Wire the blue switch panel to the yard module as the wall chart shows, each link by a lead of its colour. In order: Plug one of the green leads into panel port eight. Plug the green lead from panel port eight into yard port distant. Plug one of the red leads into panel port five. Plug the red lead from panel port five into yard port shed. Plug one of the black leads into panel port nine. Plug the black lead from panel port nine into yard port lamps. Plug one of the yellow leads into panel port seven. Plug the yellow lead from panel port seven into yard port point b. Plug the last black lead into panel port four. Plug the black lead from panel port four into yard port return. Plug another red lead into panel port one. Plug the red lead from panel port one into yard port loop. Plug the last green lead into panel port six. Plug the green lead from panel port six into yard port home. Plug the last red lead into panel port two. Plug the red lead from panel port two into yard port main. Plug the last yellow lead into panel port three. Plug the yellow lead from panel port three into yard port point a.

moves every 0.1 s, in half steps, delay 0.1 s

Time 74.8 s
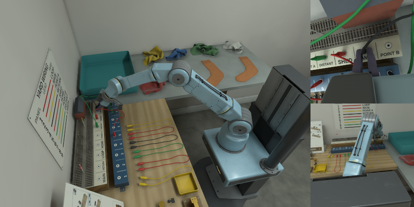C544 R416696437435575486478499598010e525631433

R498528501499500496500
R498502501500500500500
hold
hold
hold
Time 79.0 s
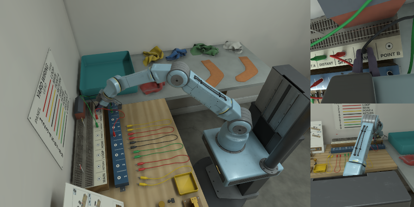C544 R416697437438577484477501597011e524632433

hold
R500500500
R500502500
R500504500
R500508500
R500512500
R500514500
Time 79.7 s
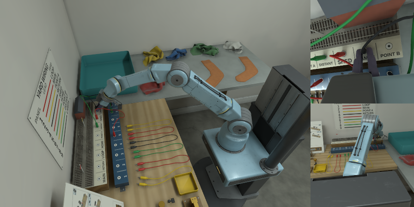C544 R416697437438577485477501597010e524632433

R500516500
R500518500
R500520500
R500524500
R500526500
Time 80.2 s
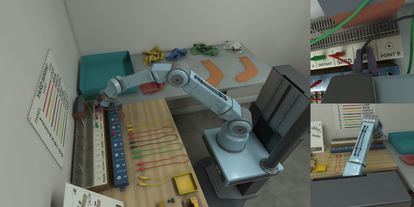C544 R416697437437576485477500597010e524632434

R500528500
R500532500
R500534500
R500536500
R500530500
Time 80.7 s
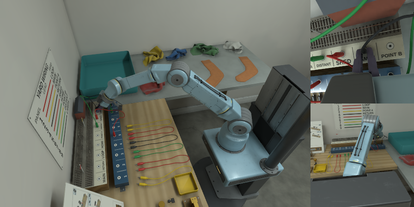C544 R416698437437576485477501597010e524632434

hold
hold
R500520500
R500510500
R500506500
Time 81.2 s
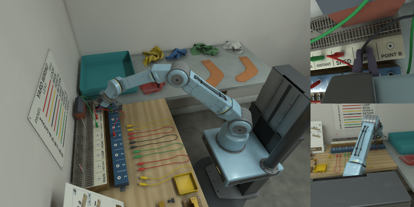C544 R416698437437576484477501597010e524632434

R500504500500500496510
R500504500501500497507
hold
hold
R501502502
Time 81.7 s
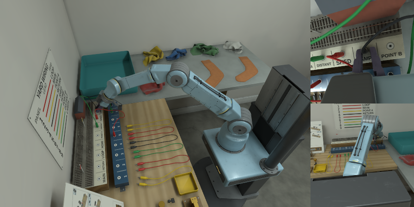C544 R416698437438577485477501597018e524633433

R507494502
R515482501
R527458503
R535438502
R537418501
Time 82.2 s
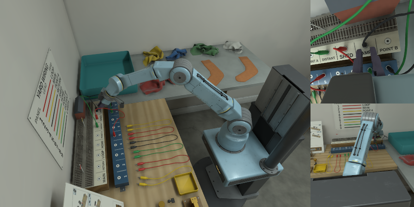C544 R421690438438577485477501597018e529625433

R537410497497504497500
R546422491489520483500
R553442486479538467500
R548468486474552461500
R545486489472562459500
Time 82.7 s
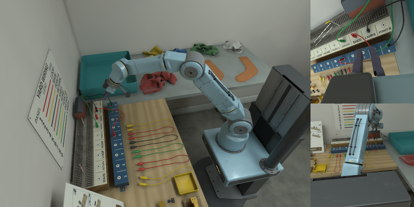C544 R434672435451587488504516599018e537615424

R541496489474568461500
R539498490477572462500
R541500491480576465500
R544500492480580471500
R545502489481582479500
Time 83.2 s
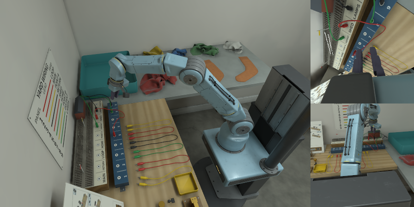C544 R446671433475597493571523567018e536615414

R546502491482584486500
R546500491479586491500
R548500492478586493500
R548500492478584498500
R547500495477584502500
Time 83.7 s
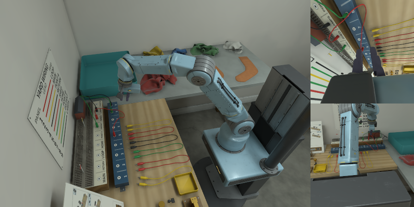C544 R458671431478597492597521491018e545608406

R547506495473582508500
R543514494468578512500
R535526495463574516500
R526534496460570519500
R517540500460560519500
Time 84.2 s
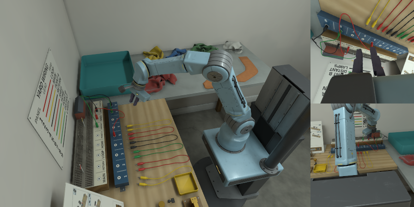C544 R469676429459590485563516424018e557601403

R511542500461550521500
R504542500467536521500
R502540499474520523500
R499542498479512525500
R498548501484508525500
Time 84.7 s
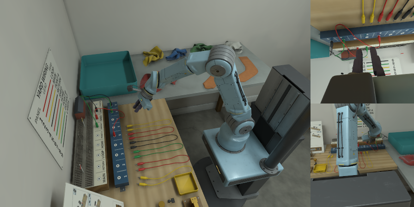C544 R470688429436573476535501406018e558600410

R497556499486504525500
R497560499490500525500e444532504
R498552501496500517500e448532494
R497540499498500507500
R498520501
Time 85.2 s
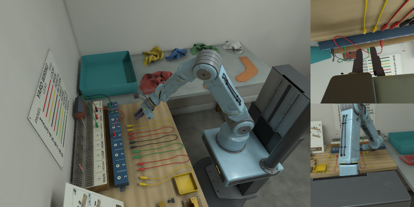C544 R470702429425560473533499406018e546607411

R500506500
hold
hold
R485514493499508503500
R472528487498516505500
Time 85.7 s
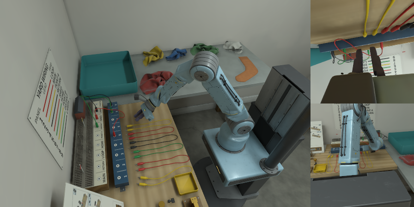C544 R468703429423559474531499405018e544608410

R461540483500516504500
R460542485500514504500
R470536490
R483524494
R493510498
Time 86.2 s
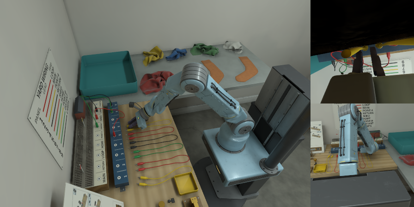C544 R460713425420557481522499402018e536616404

R497504499500500500483
hold
hold
hold
hold
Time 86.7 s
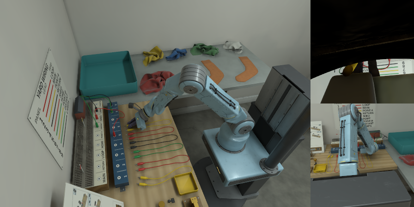C544 R460713425420557481522499402011e534617404

hold
R500496500
R498484507
R497472514499500498500
R494462517501500487500
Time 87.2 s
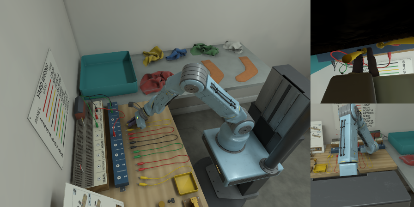C544 R459710427420557481522498402010e536615405

R492456518504500477500e542462531
R491452516507500474500
R493462515512496474500
R492472507515494477500
R491476505516492479500e502500476
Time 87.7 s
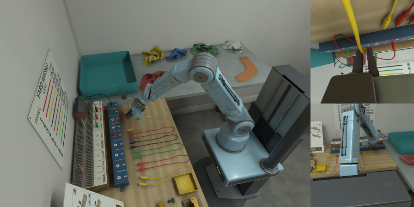C544 R457700430435574485525502403010e545608411

R491478504519488478500e490510452
R491476504529478476500e482520434
R491472504535468474500e478528431
R489470500538456471500e475530452
R485470499539446468500
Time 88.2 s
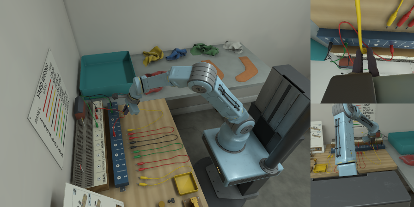C544 R455693431457590494550519416010e541613396

R483466500538434471500
R480464497537424473500
R476464498533418481500
R473464495531416491500
R468468495530414495500
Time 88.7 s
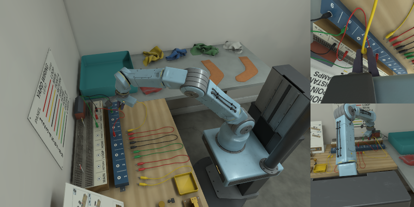C544 R449684431476597503592524470010e536617398

R463474493532414499500
R460490491537416503500
R463504493542422510500
R473520491545426511500
R483534494551430511500
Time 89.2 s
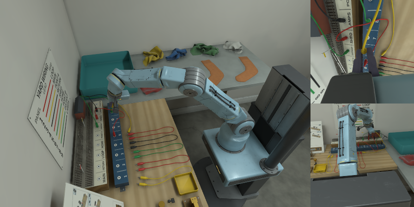C544 R439681429465592516579520557010e534618401

R492554495550440509500
R496572495546454508500
R500568500530474506500
R502550499
R503530501
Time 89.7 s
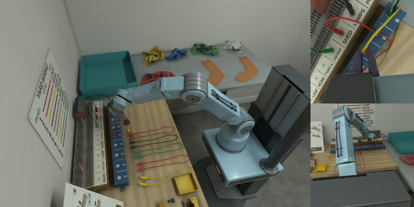C544 R438697428452582530553500585010e534620394

R502512499
hold
R500500500500500500500
R500500500
R502504499498500501500
R502506499496500501500
R501508502
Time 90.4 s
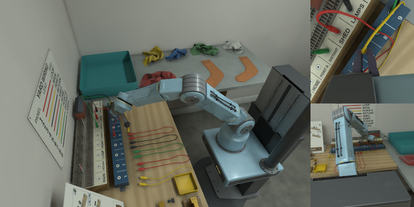C544 R438699428451582529553501585010e533620394

R500510500
R500512500
R500510500
R500510500
R500510500
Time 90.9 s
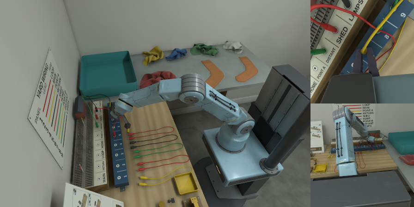C544 R438701428451582529553502585010e532621394

R500510500
R502512499
R502514499
R502516499
R502516499
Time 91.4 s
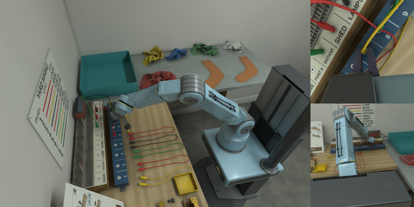C544 R438703428450582529553502585010e532622394

R502518499
R502522499
R502526499
R502528499
R502532499
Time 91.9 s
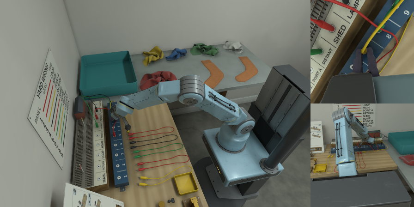C544 R438704428449581530553502585010e531623393

R502534499
R498502501499500498500
R500502500499500496500
hold
hold
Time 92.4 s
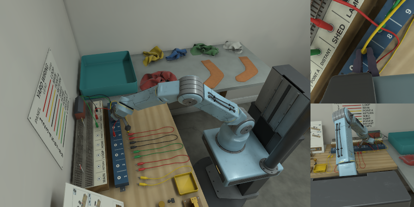C544 R438705428450582529553502585010e531623394

hold
hold
R502502499499500498510
R502502499499500498507
hold
hold
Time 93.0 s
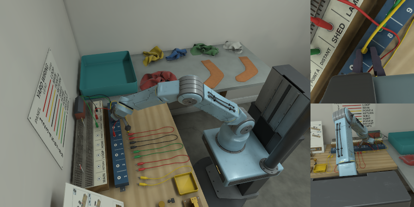C544 R438705428451582529553502585018e531623394

R501498502
R506492498
R510480492
R521454488
R529432485
R534412494497502499500
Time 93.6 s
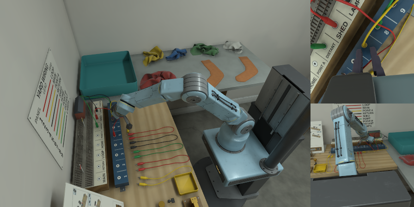C544 R442696426451582529553502585018e537617392

R532406501493502498500
R530424506476508494500
R527454505458516486500
R526476505450524481500
R529484502448530477500
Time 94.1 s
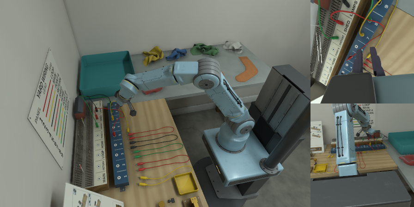C544 R451679426461591511563518575018e546608403

R532496501451538472500
R537506503452550469500
R535524502453558471500
R529538502452560475500
R516544503449552479500
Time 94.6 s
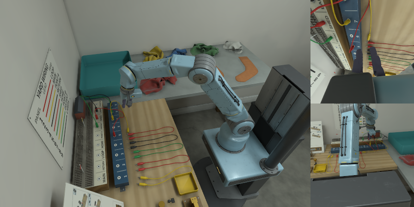C544 R460682427482596480593523528018e542610411

R507538502448540481500
R501532502450528481500
R498530501450520476500
R498530501450514476500
R498532501451510478500
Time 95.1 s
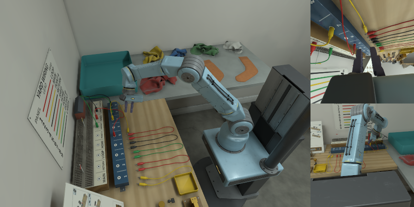C544 R460691427491581441600507494018e533619424

R498534501452504486500
R497538499454500496500
R497538499467500502500
R497534499484500502500
R499522498494500500500
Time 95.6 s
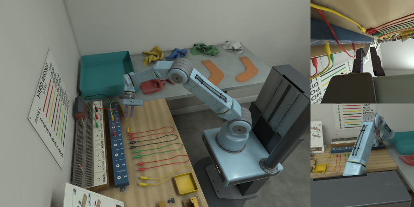C544 R459700427494557418600499492018e526631437

hold
hold
hold
R498510490500500500503
R496520478
R495532464
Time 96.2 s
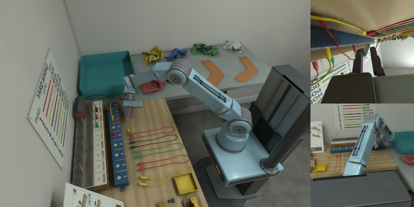C544 R459702425494556418600499492020e525632436

R494538457
R493540460
R495536470
R497526482
R499516487
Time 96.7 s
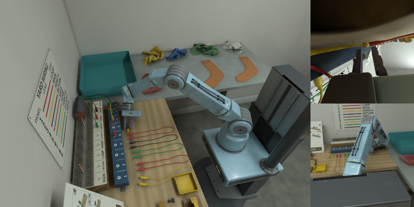C544 R458712416494556418600499492021e521636432

hold
R500502500500500500480
hold
hold
hold
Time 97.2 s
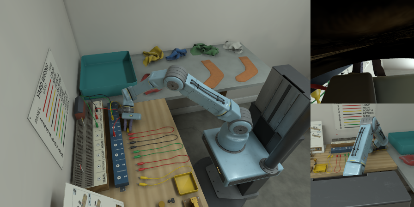C544 R458713415494556418600499492011e521636431

hold
hold
R500498500
R500486500
R500466500503500501500
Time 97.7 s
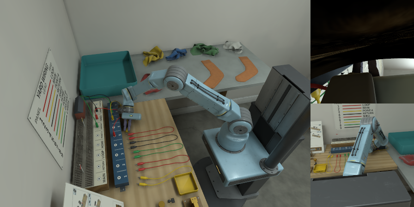C544 R458713415494556418600499492010e521635431

R500436500513500499500
R500412500523500498500
R499410498532500501500
R497418499538496505500
R497424499544490513500
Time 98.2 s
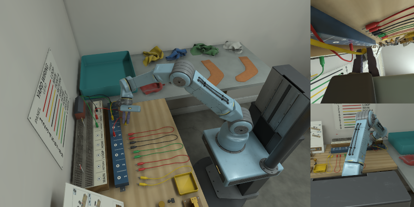C544 R458696415494568427600500492010e528625425

R495430504545482522500
R485438512544470526500
R474450521545462528500
R460464530544454526500
R452478537543448522500
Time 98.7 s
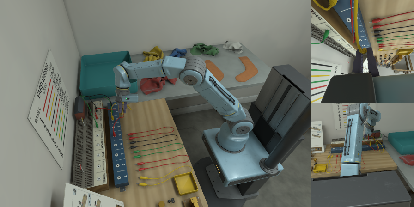C544 R453677418489592462595521522010e535616415

R443492547536442521500
R438496551529436521500
R436498556523432521500
R435498555521432522500
R438496556519432527500
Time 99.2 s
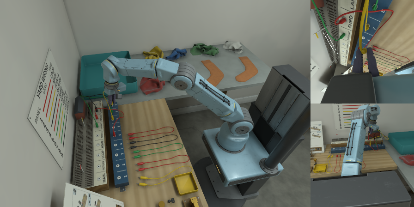C544 R437675431485597482560524576010e523630423

R439496553516434532500
R443498552514440537500
R444500549516444543500
R445508547521450545500
R447524541525456544500
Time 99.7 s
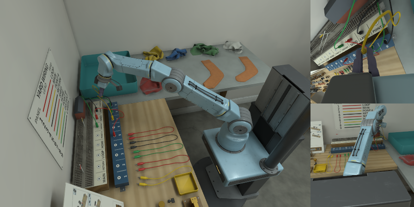C544 R422674446462591484501518598010e519640434

R454556530522468536500
R468578516516482526500
R481570505508492514500
R494546500502498506500
R499522498
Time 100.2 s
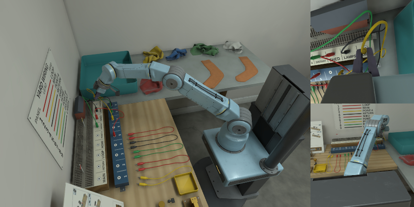C544 R412689452444582486477500597010e520641438

hold
hold
hold
R500502500
R500506500499500498500
R502510499
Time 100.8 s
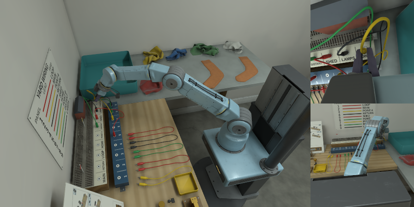C544 R412691451444582486477501597010e519641438

R502512499
R501510502
R498510501
R500510500
R502512499
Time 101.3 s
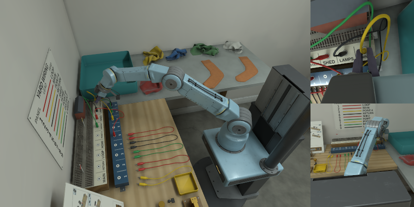C544 R413694451444582486477501597010e519642439

R500512500
R500514500
R500514500
R500514500
R500518500
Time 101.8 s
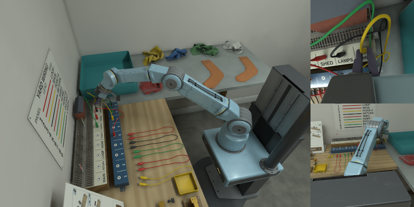C544 R413696451444582486477500597010e519642439

R500522500
R500522500
R500522500
R500526500
R500530500
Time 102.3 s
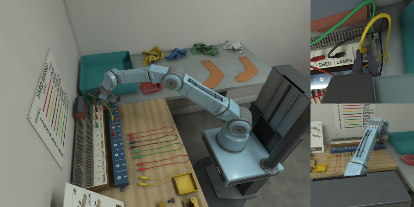C544 R413697451443581487477500597010e519642439

R500532500
hold
R498502501499500496500
hold
hold
